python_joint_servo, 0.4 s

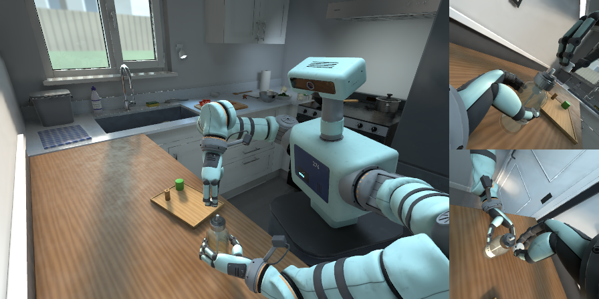R joints 104 27 -50 90 110 -96 53, 475 113 177, -1 -1 -100, 48 88 -1, 9, tips 13 28 104, 20 50 106, 5 49 105. L joints -54 138 35 121 83 48 72, 472 149 79, 1 -99 -17, -100 0 0, 48, tips 13 -9 104, 18 -69 105, 3 -70 105. Torso joints 185. Base. Camera 585 565 525, -26 -87 -42, -96 28 2
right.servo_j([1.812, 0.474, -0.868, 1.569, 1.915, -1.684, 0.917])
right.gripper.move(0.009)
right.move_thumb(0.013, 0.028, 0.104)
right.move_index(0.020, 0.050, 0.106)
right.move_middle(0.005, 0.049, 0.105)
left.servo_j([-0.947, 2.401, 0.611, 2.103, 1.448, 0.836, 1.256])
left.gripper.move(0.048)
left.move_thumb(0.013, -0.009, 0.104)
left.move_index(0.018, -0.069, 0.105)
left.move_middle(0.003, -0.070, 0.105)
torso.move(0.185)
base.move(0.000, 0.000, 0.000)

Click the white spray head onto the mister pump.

right.servo_j([1.809, 0.379, -0.842, 1.461, 1.924, -1.658, 0.737])
right.gripper.move(0.000)
right.move_thumb(0.016, 0.050, 0.095)
right.move_index(0.017, 0.037, 0.101)
right.move_middle(0.005, 0.039, 0.100)
left.servo_j([-0.949, 2.403, 0.610, 2.102, 1.448, 0.835, 1.256])
left.gripper.move(0.033)
left.move_thumb(0.014, -0.044, 0.095)
left.move_index(0.017, -0.046, 0.100)
left.move_middle(0.003, -0.056, 0.102)
